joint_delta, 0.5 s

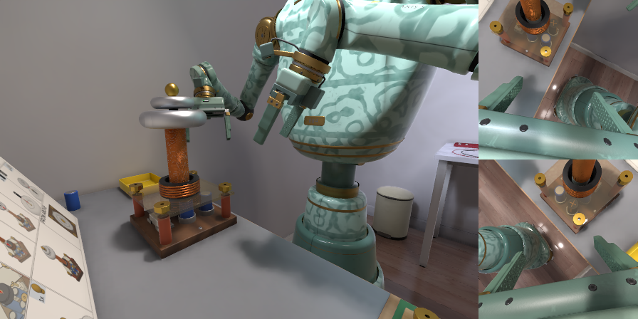R joints -6 37 4 135 97 -115 5, 322 -243 964, 21 42 -88, 90 -44 0, 110. L joints 48 32 -68 133 80 -100 45, 318 20 993, 15 -44 -88, -95 -31 -1, 110. Torso joints 406. Base. Camera 652 328 1046, -60 -77 -23, -79 62 -2

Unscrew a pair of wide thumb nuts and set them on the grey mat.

R499500501501500500500500 L501499500500500499501500 B546495495
